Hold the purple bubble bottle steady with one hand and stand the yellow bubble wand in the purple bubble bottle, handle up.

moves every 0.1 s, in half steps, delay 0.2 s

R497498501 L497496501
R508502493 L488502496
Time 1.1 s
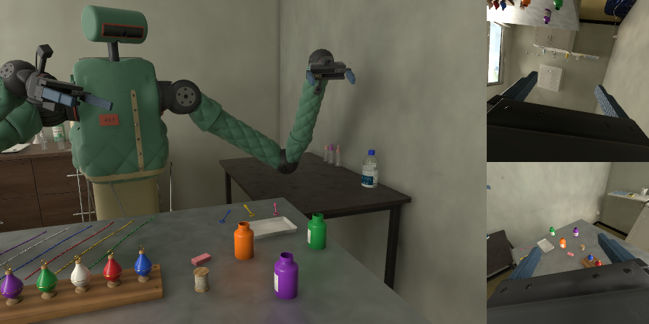C514 R417513450590528468471484406110e268574453 L570506522497530405600499497110e548596636

R524506478500498500500 L475512492503500499500
R545512464499494502500 L461526483506498501500
R561518450501492503500 L449536477508498502500
R571524441501492503500 L440544473511496501500
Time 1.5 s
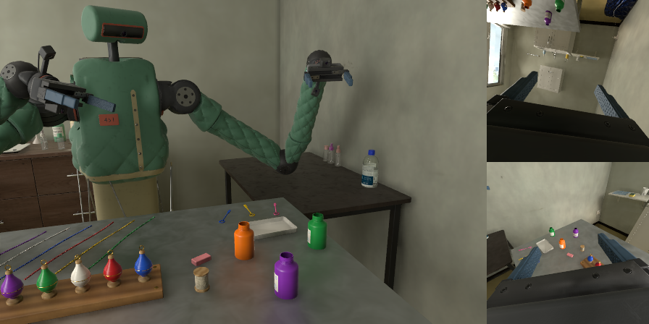C514 R422515445591528469473483405110e273575451 L566509520497532405600499497110e547596637

R575526439501490503500 L437548474513496502500
R580528437500488504500 L435550474515496501500
R580528437500488504500 L436552475515496501500
R579530439502486505500 L437554474517496502500
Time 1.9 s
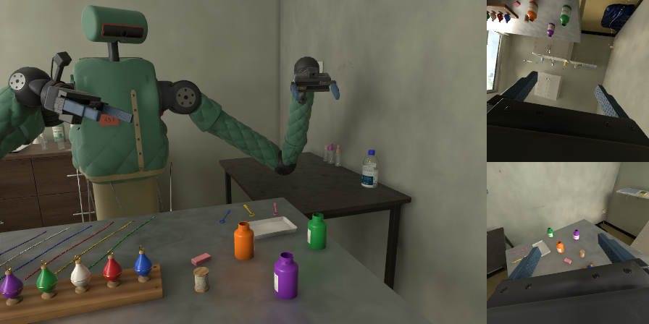C514 R437520434592530475480484403110e283577448 L555518515499539408600500499110e545598639

R579534439502484505500 L436556475519496503500
R579534439502484505500 L437558478521494503500
R580536441501482507460 L438560481523494503460
R580538441501480507460 L440562482525494503460
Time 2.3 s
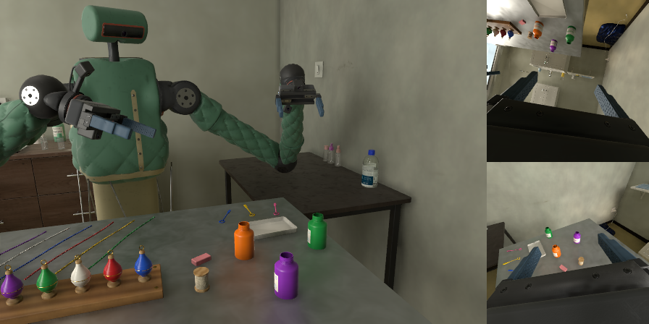C514 R456528419593535487492484402110e300577443 L542532509502552415600502504110e547594642

R577538442501478507460 L441562484525494503460
R576542446502478510473 L441564489525494503460
R577542449502476510500 L441564493528492503470
R576546450502474510500 L445566495528492503500e530458475
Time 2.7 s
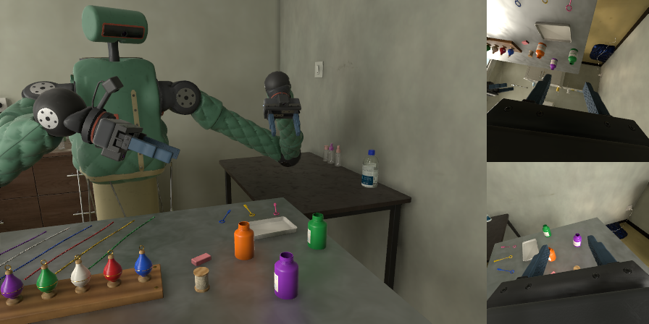C514 R473537407591541502509485401069e317574439 L529546505505567426600503509041e552586642

R575550452502472510500 L445566499528492503500e525470468
R574556454501470512500 L443570503529494505500
R571560459501470512500 L448568506529494505500
R570564463503468513500 L448572510527492504500
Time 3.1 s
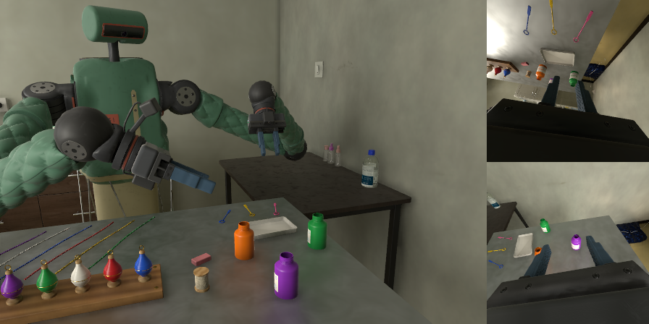C514 R490549396585547521530489405069e338570438 L518561504508580441599502516032e557579637

R567572468502466514500 L451574514528492503500
R558574477502466514500 L454572517525494503500
R552582485502466514500 L457570519522494504500e493524474
R540578495501472512500 L464564518519496503500e504498488
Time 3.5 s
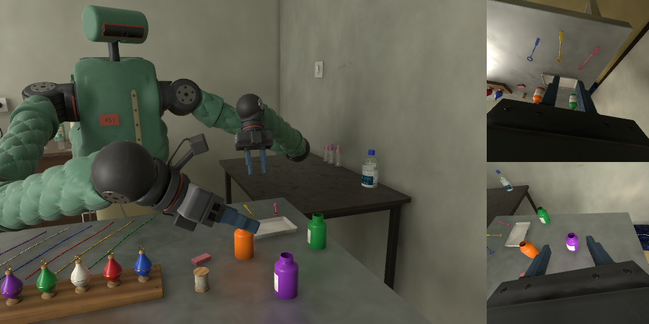C514 R504564389573554542553494416069e364561439 L509577507508590458598501521032e558581629

R527568504500478509500 L474552516515496501500e508488497
R513552509499486506500 L481538515511498501500e501498503
R506536510498492504500 L486526511e494512504
R499518506499496502500 L490514506502500501500
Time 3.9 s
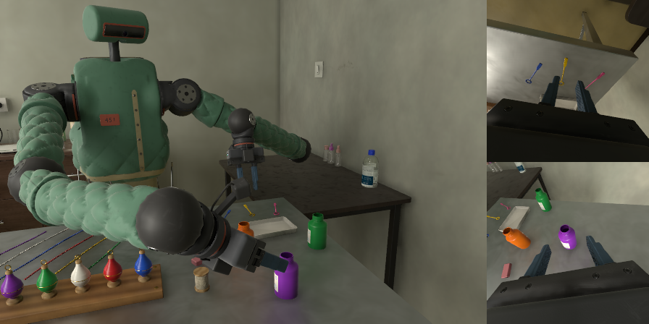C514 R511579389561558555567499426069e384554445 L503589510508595469597500524032e558580628

R498504504
L499498502
hold
hold
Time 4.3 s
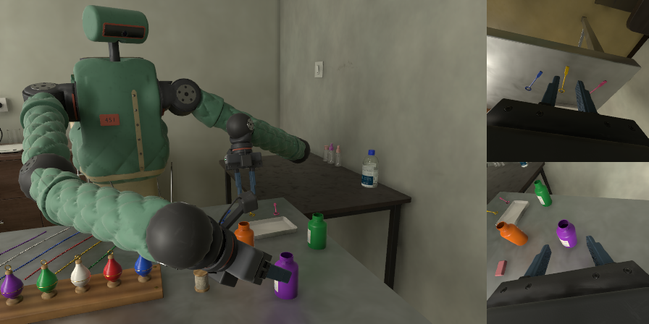C514 R512582389559558556569500428069e387553446 L503591511508595470597500524032e558580629

R496496503
hold
L496494500
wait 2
L497496501
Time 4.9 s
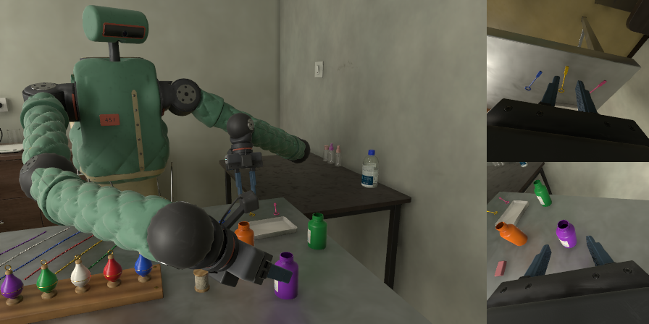C514 R512582389559558556569500427069e387553446 L503591511508595470597500524032e558581629

hold
R496496504
R499500511 L494500499500498500500
R505506518499500502500 L492504498
R513518524 L492514498500498500500
R522530528 L494522499
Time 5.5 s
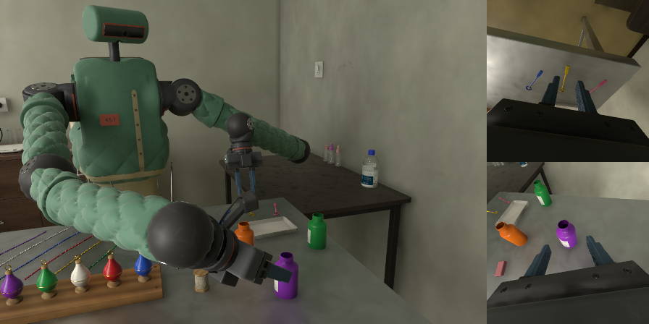C514 R512583390559558556569500427069e386554446 L502591510508595470597500525032e558581629

R525538530 L495524502
R526538533 L497522501
R522530528 L499520502
R517522524 L497514501
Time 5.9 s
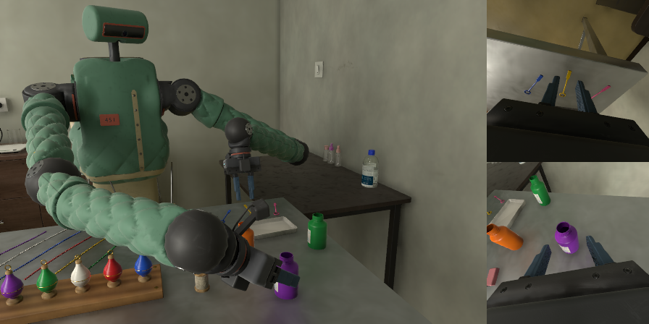C514 R517589395558559556569500427069e389556448 L501595510508595470597500526032e557583629

R511514519 L497508501
R505508512 L497504501
R501500507
hold
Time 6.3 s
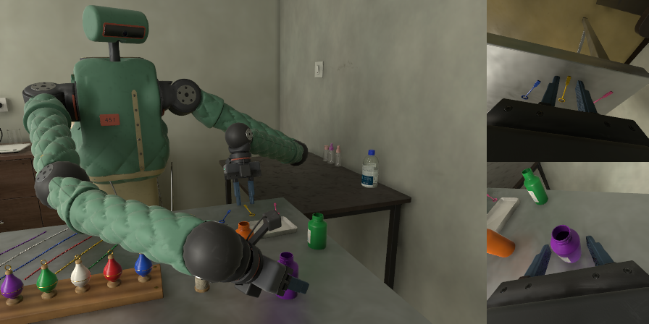C514 R521595399558559556569500427069e392559451 L501599510508595470597500526032e556584631

hold
R495496502
R495496502500500500470 L497496501500500500468
R496496503
L497498501
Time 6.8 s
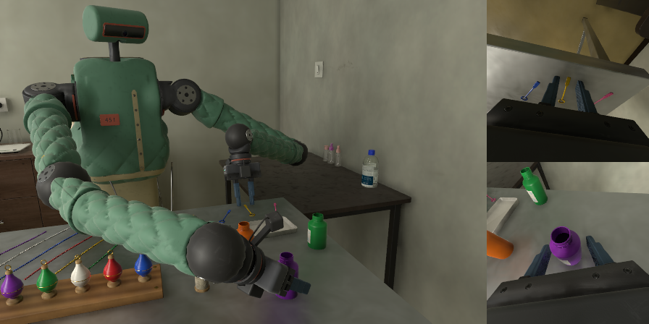C514 R522595400558559556569500427069e392559451 L501600510508595470597500526032e556584631

R496496503
hold
R496496503498500499494
hold
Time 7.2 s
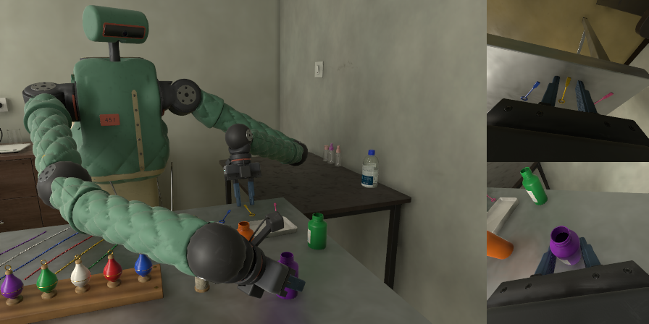C514 R522595400558559556569500428043e392559451 L501600510508595470597500526032e556584631

hold
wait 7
R494496504
R493494505
R493492505
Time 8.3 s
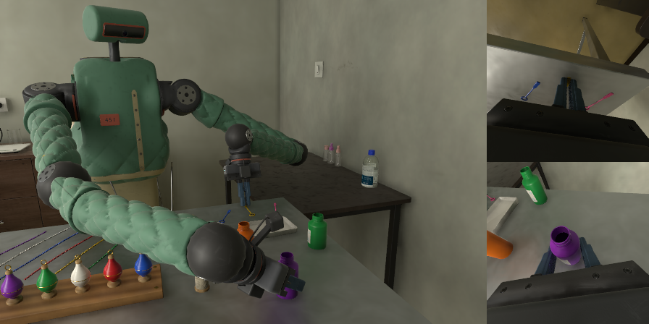C514 R522595400558559555569500428042e392559451 L501600510508595470597500526006e556584631

hold
hold
hold
L499480497501502498500
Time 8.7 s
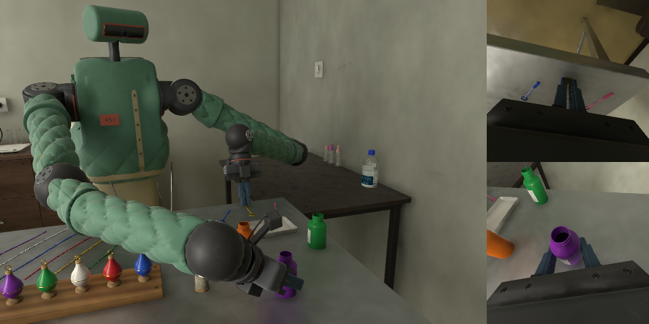C514 R522595400558559555569500428042e391560451 L501600510508595470597500526006e556584631

L502462492499508497500
L502448483495522493500
L503442477492536489500
L503436466490546484500
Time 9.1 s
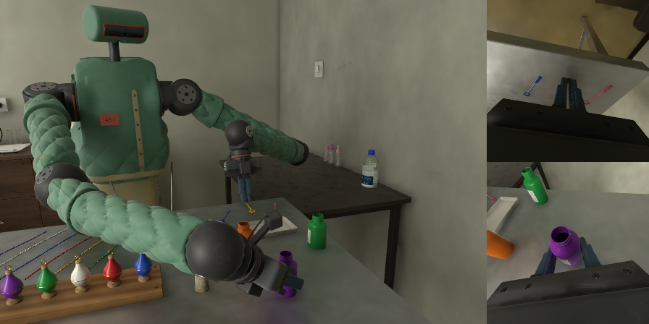C514 R522595400558559555569500428042e391560451 L502594508508594468598498519006e558582628

L504438460488548483500
L505440453487550480500
L506444452486548478500
L506448447486548478500
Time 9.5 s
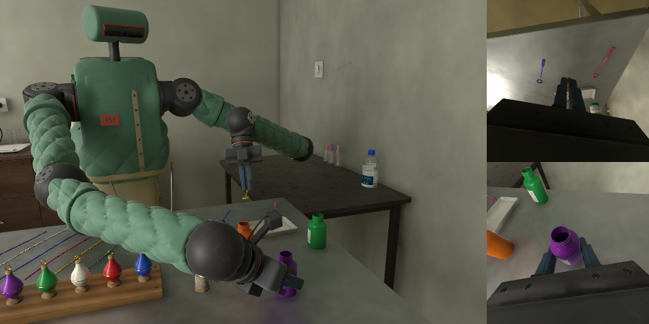C514 R522595400558559555569500428042e391560451 L503583501507591460599488490006e560577624

L506450443487550476500
L505454440488548474500
L506456438486548473500
L506458438485546472500
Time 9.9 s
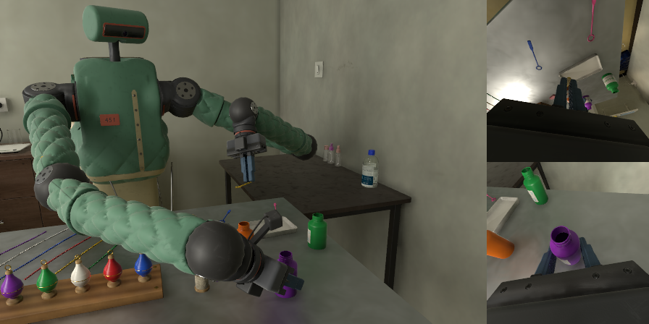C514 R522595400558559555569500428042e391560451 L505572488506586449583467455006e563573614

L507460436486544471500
L507462432486544469500
L507466432486544469500
L509466431485544466500
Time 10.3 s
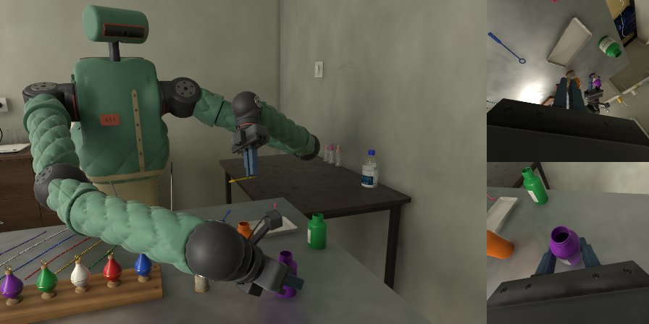C514 R522595400558559555569500428042e391560451 L507564474504579439556448436006e564572605

L509468431485542466500
L509472428484542465500
L509474427485540463500
L509474427484538461500
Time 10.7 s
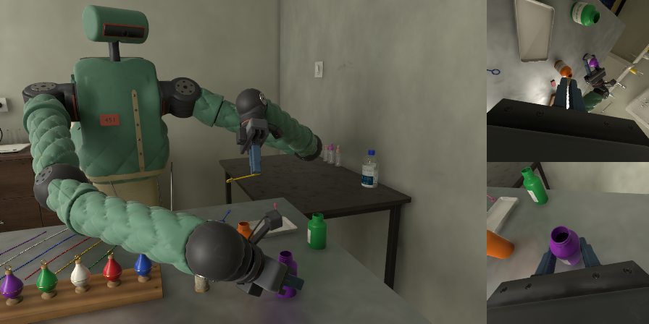C514 R522595400558559555569500428042e391560451 L509559460502572430520432430006e564570597

L510476429485536462500
L511478427484538461500
L510482429484536461500
L512484430485534459500
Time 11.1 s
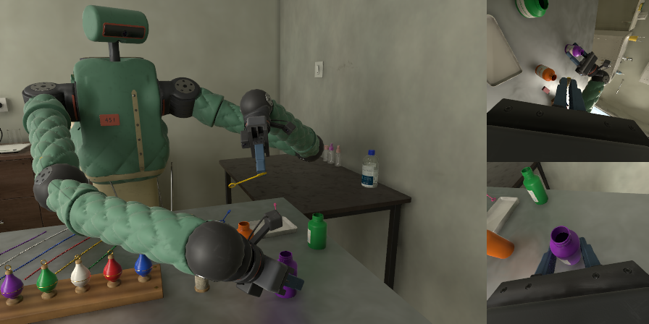C514 R522595400558559555569500428042e391560451 L511555446502565424485425436006e564569591

L512484430484532456500
L510486429484532456500
L509488433484530456500
L510490434484528456500
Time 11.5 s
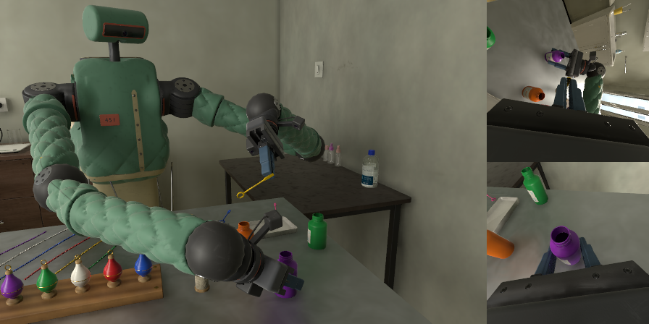C514 R522595400558559555569500428042e390560450 L515552429499554416445430455006e563567582

L512492435483528454500
L510494438483526454500
L509496440483524454500
L508498444483524454500
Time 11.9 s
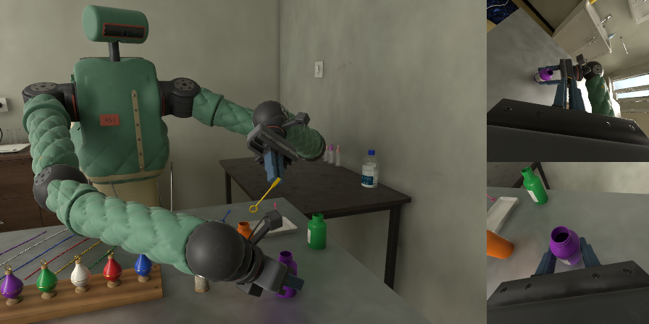C514 R522595400558559555569500428042e390560450 L517551415498544410418449476006e562565576

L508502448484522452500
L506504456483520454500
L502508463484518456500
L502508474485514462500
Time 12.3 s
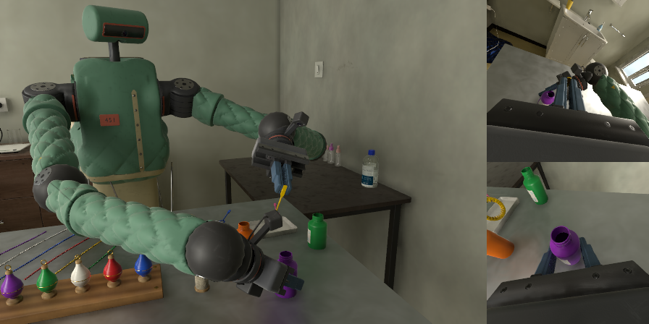C514 R522595400558559555569500428042e390560450 L520552403496534406403478496006e561563571

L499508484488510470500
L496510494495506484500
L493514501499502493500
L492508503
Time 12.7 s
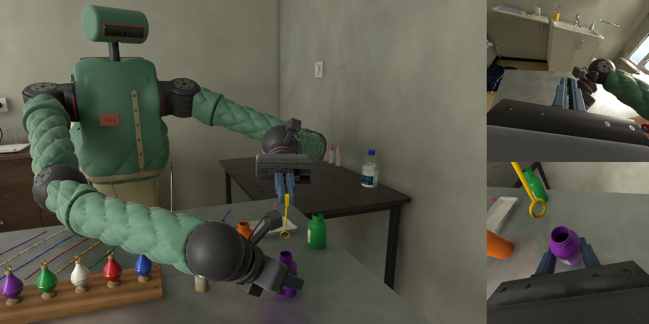C514 R522595400558559555569500428042e390560450 L520555399495527404400499505006e561563570

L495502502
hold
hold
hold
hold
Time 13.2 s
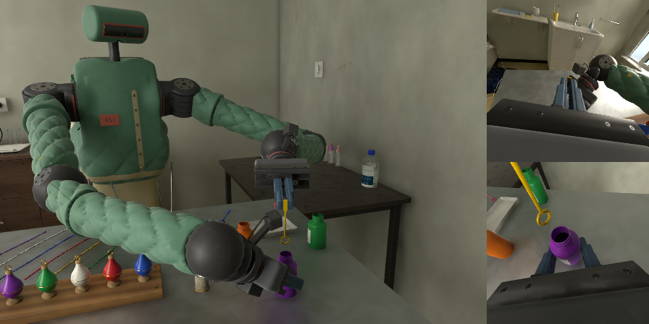C514 R522595400558559555569500428042e390560450 L519556399496527404400500505006e561563570

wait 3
L498496495496500500500
L498496490491500500500
L497498487490500502500
L495500491493500501500
L496498496
